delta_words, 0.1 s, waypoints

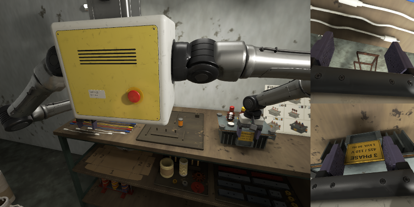R 451 466 669, -1 100 -1, -97 -1 25, 70. L -463 513 886, 0 100 0, 98 0 -22, 94. Base. Camera 573, -1 38 92, 100 4 0

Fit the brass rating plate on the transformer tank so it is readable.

R right 1 down 10 tipaway 1 ccw 1 tipright 1 close 6 L up 1 B500500500
